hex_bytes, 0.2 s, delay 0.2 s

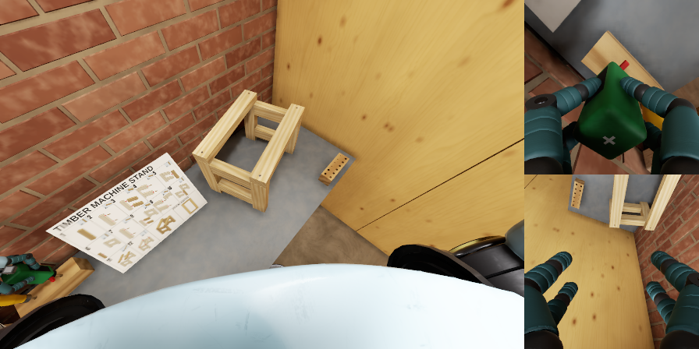R 61 -32 309, 14 89 44, -95 -1 32, 78, tips 19 -47 131, 19 47 131, -19 47 131, -19 -47 131. L -734 648 24, -1 100 3, 10 3 -99, 16, tips 20 15 128, 19 -17 129, -19 -17 129, -19 17 129. Base. Camera 1595, 0 86 51, 100 0 0

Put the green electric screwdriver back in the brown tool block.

8008008008008008004E9800800800800800800800800800800800800802806805800800800CB280087081E80075F83180076183280089F831800800800
